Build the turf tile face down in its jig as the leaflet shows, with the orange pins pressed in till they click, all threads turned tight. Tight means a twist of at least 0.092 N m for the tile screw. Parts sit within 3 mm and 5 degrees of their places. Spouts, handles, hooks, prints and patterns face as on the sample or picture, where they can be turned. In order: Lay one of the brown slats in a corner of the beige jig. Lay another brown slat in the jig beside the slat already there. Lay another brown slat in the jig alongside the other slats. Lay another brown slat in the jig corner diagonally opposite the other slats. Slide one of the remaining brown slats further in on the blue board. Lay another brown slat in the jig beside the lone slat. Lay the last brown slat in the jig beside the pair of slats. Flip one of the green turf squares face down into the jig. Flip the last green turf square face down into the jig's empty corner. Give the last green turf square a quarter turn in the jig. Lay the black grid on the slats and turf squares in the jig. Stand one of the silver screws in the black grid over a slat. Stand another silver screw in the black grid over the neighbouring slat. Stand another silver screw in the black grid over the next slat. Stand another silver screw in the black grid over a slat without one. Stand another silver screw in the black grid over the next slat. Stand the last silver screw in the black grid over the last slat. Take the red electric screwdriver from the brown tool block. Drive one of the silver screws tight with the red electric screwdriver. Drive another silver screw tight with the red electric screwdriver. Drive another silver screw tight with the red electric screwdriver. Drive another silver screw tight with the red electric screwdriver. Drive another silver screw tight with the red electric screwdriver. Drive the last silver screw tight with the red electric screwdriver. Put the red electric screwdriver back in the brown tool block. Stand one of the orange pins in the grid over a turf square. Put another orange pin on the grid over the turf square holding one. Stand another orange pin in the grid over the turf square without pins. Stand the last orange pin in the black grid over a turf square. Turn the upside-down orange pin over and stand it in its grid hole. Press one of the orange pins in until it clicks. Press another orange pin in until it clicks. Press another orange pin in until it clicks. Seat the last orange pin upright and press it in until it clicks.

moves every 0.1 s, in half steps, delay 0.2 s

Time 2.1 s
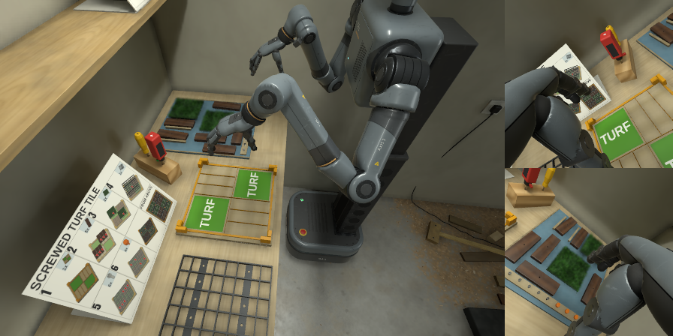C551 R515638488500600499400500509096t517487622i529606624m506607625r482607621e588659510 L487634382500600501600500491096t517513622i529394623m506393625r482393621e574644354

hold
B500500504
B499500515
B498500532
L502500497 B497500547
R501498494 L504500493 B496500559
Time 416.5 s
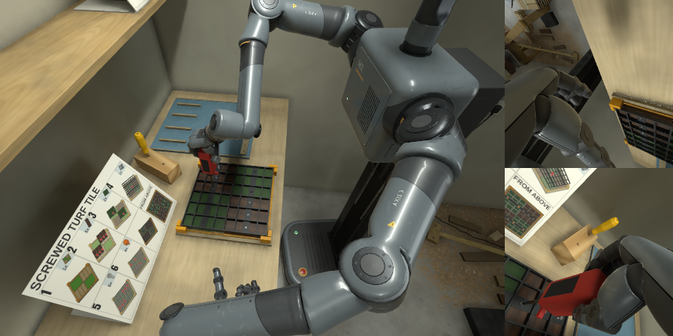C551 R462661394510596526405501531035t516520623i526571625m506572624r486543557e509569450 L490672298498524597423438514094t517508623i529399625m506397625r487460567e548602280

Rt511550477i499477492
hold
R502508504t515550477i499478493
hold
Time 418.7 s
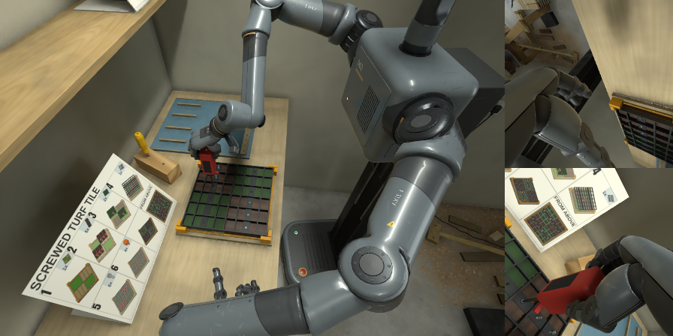C551 R463661394500596528400503491034t526520623i526573625m506569624r486543557e510565458 L490672298498524597423438514094t517508623i529399625m506397625r487460567e548602280

R500474500t501549477e507478504
R501468505499504502500
R503474518499518502500t499549477
R502482529501530503500
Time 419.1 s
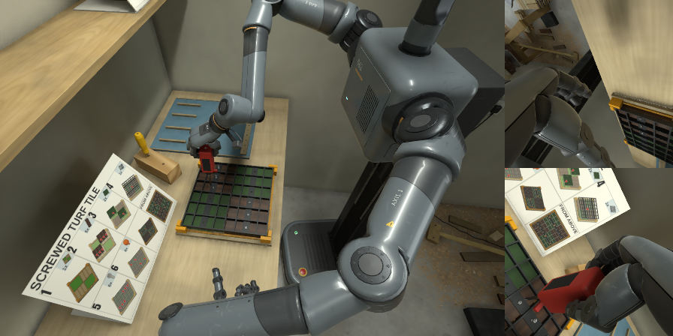C551 R463657395498596528401503483034t526520623i526573625m506569624r486543557e512562460 L489673298498524597423438514094t517508623i529399625m506397625r487460567e548602280

R501492535500536500500
R501498535500538500500t501549478i498474492
R502500536500538500500
R503500534500534500500e500498496
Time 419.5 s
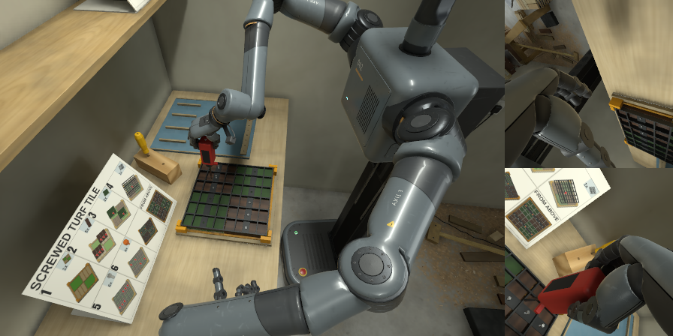C551 R463654401503596528400502506034t523520623i526572625m506570624r486543557e512560462 L490673298498524597423438514094t517508623i529399625m506397625r487460567e548602280

R503498527500528500500t501549478i498474492
R502498520500520500500
R501498510501510498500
hold
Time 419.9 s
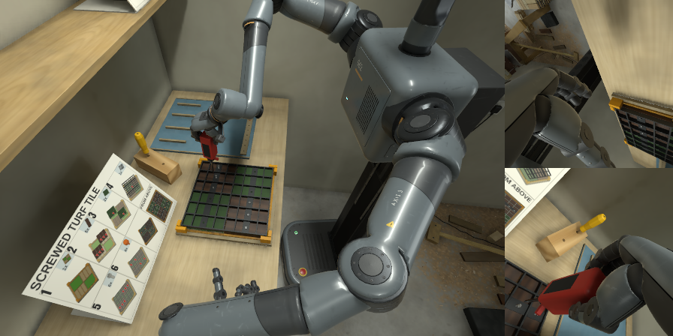C551 R463655407509596526404501529035t520520624i526572625m506571624r486543557e512560462 L490673298498524597423438514094t517508623i529399625m506397625r487460567e548602280

R500498500
hold
hold
R505500496497500501500
R505504491
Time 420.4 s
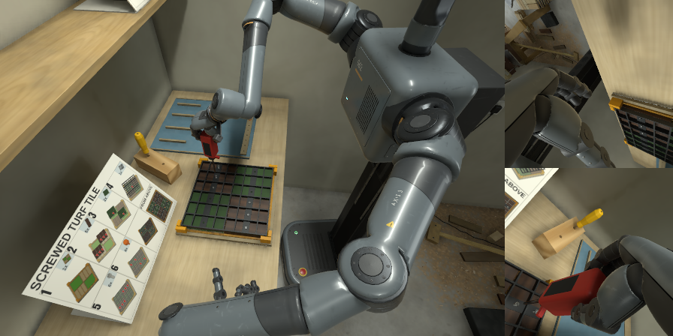C551 R463655408511596526405502531035t518520623i526572625m506571624r486543557e512561462 L489673298498524597423438514094t517508623i529399625m506397625r487460567e548602280

R503506495497500501500
R501506498
R502506501
R502506501
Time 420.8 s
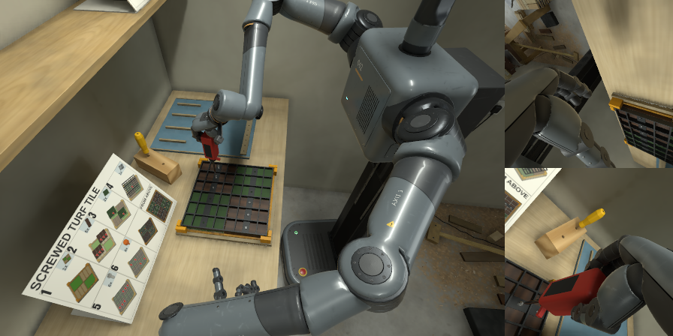C551 R464656407510596525405502531035t518520623i526572625m506571624r486543557e512561462 L490673298498524597423438514094t517508623i529399625m506397625r487460567e548602280

R502506501
R502508501
R502508501
R502510501
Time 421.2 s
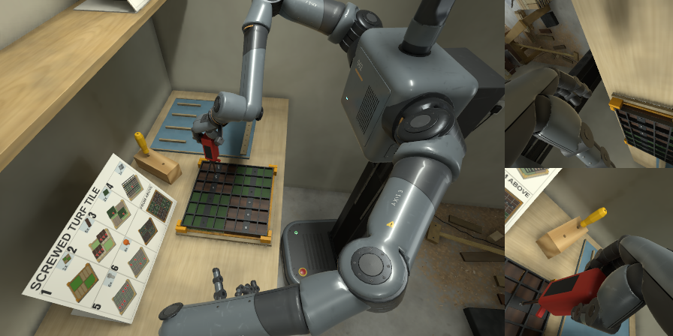C551 R464658407510596525405502531035t517520623i526572625m506571624r486543557e512562462 L490673298498524597423438514094t517508623i529399625m506397625r487460567e548602280

R501512503
R501512503
hold
hold
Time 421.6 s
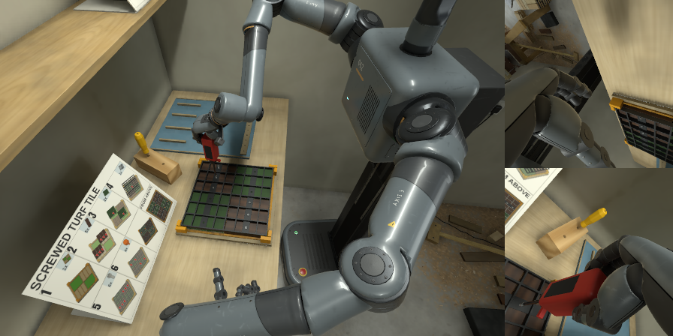C551 R464658407510596525405502531035t516520623i526572625m506572624r486543557e512563462 L490672298498524597423438514094t517508623i529399625m506397625r487460567e548602280

hold
R502512501
hold
R502512504
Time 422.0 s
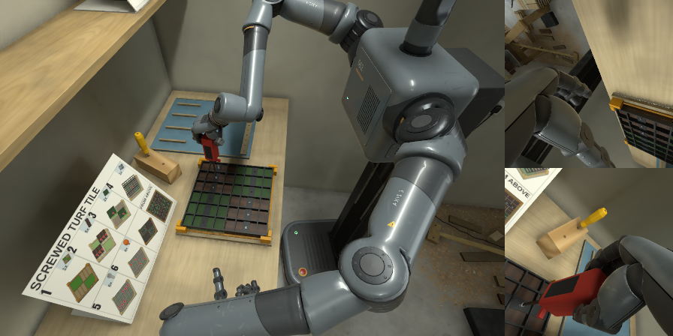C551 R464658407510596525405502531035t516520623i526572625m506572624r486543557e512563462 L490672298498524597423438514094t517508623i529399625m506397625r487460567e548602280

R502512504
hold
hold
R501512503
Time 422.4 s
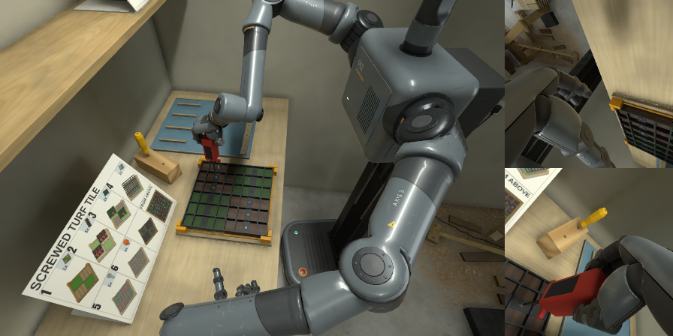C551 R464658407510596525405501531035t516520623i526572625m506572624r486543557e511563462 L490672298498524597423438514094t517508623i529399625m506397625r487460567e548602280

hold
R502512501
hold
hold
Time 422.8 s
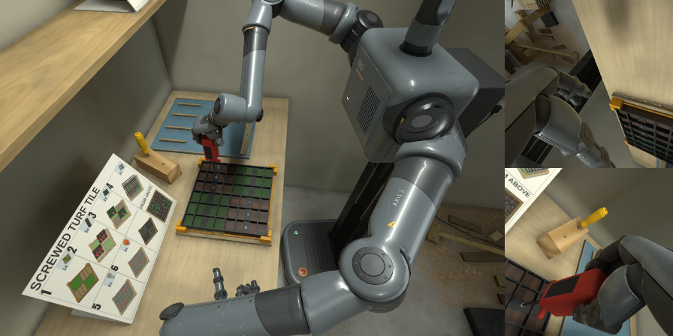C551 R464659407510596525405502531035t515520623i526572625m506572624r486543557e511563462 L490672298498524597423438514094t517508623i529399625m506397625r487460567e548602280

R502512504
hold
hold
R501512503
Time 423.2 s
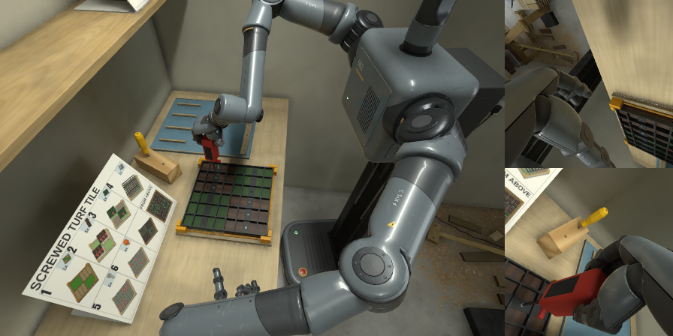C551 R464659407510596525405502531035t515520623i526572625m506572624r486543557e511564461 L490672298498524597423438514094t517508623i529399625m506397625r487460567e548602280

hold
hold
hold
R502512501
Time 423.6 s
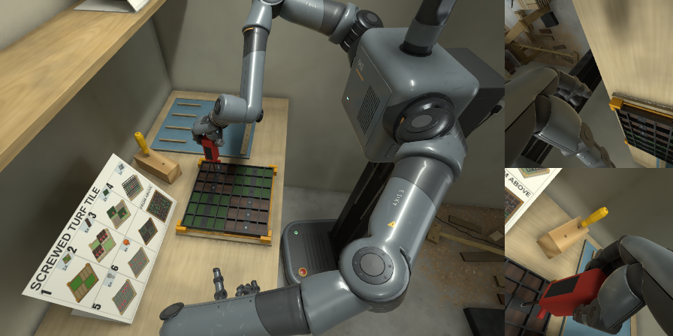C551 R464659407510596525405502531035t515520623i526571625m506572624r486543557e511564461 L490672298498524597423438514094t517508623i529399625m506397625r487460567e548602280

hold
hold
R502512504
Rt509549478i499476492m500474489
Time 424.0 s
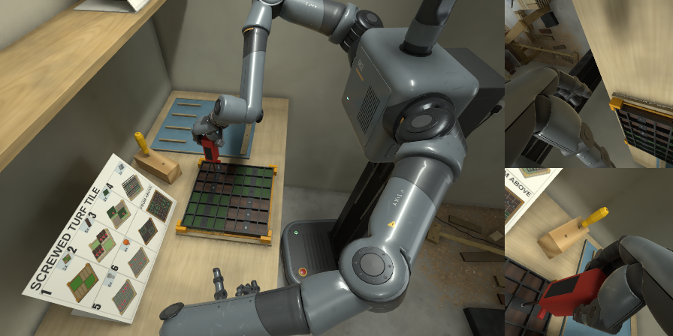C551 R464659407510596525405502531035t515520623i526571625m506572624r486543557e511564461 L490672298498524597423438514094t517508623i529399625m506397625r487460567e548602280

hold
hold
R501512503
hold
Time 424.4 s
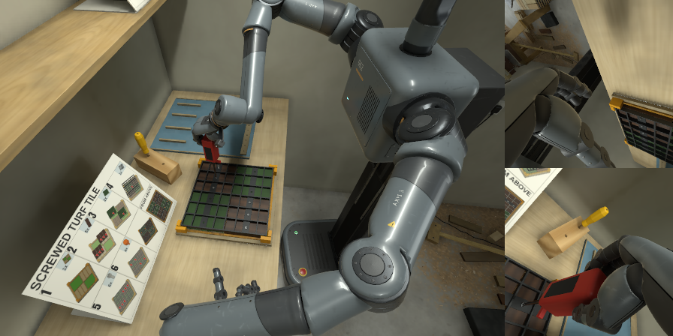C551 R464660407510596525405502531035t516520623i526572625m506572624r486543557e511564461 L490672298498524597423438514094t517508623i529399625m506397625r487460567e548602280

hold
R501512503
hold
hold
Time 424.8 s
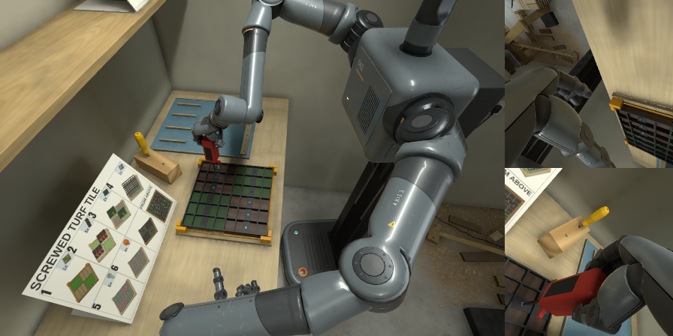C551 R464660407510596524405502531035t517520623i526572625m506572624r486543557e511564461 L490672298498524597423438514094t517508623i529399625m506397625r487460567e548602280

R501512503
hold
hold
R501512503
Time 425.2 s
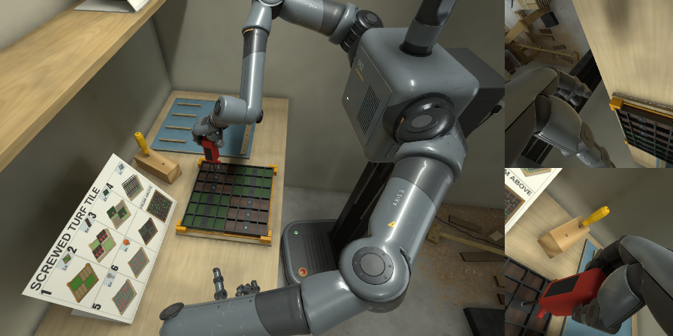C551 R464660407510596524405502531035t517520623i526572625m506572624r486543557e511564461 L490672298498524597423438514094t517508623i529399625m506397625r487460567e548602280

hold
hold
hold
R502512501
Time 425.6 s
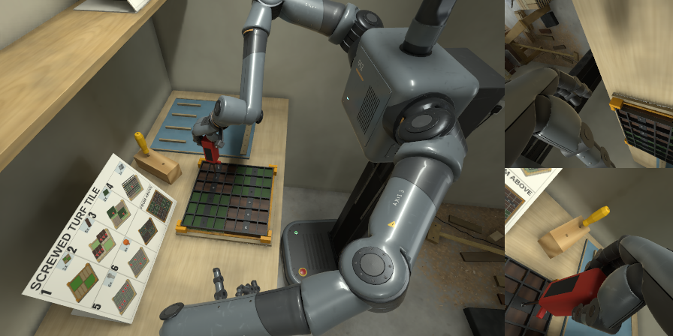C551 R464661407510596524405502531035t517520623i526572625m506572624r486543557e511565461 L490672298498524597423438514094t517508623i529399625m506397625r487460567e548602280

hold
R502512504
hold
hold
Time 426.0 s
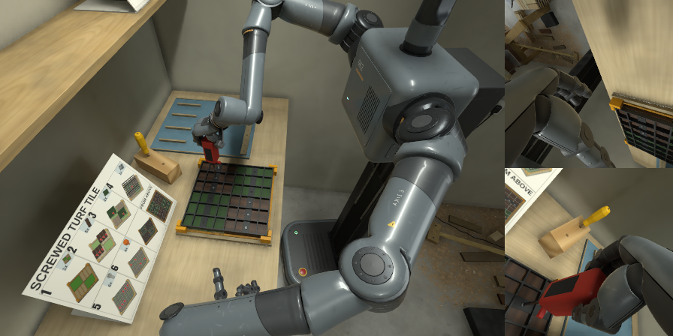C551 R464661407510596524405502531035t517520623i526572625m506572624r486543557e511565461 L490672298498524597423438514094t517508623i529399625m506397625r487460567e548602280

hold
hold
hold
hold
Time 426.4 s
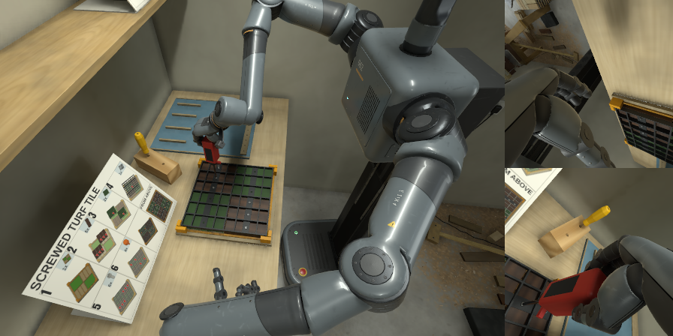C551 R464661407510596524405502531035t517520623i526572625m506572624r486543557e511565461 L490672298498524597423438514094t517508623i529399625m506397625r487460567e548602280

hold
hold
hold
hold
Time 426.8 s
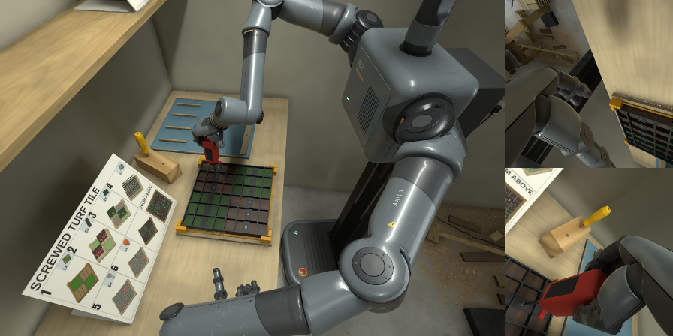C551 R464661407509596525405502530035t515520623i526571625m506572624r486543557e511565461 L490672298498524597423438514094t517508623i529399625m506397625r487460567e548602280

hold
Rt515551477i499480494
hold
R502508504t517551477i499480494
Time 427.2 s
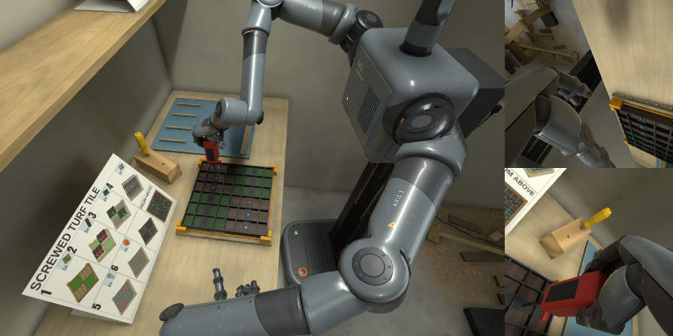C551 R464661407509596525404501529035t510519623i526569624m506572624r486543557e511565461 L490673298498524597423438514094t517508623i529399625m506397625r487460567e548602280

R502510504
hold
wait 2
Rt517551476
hold
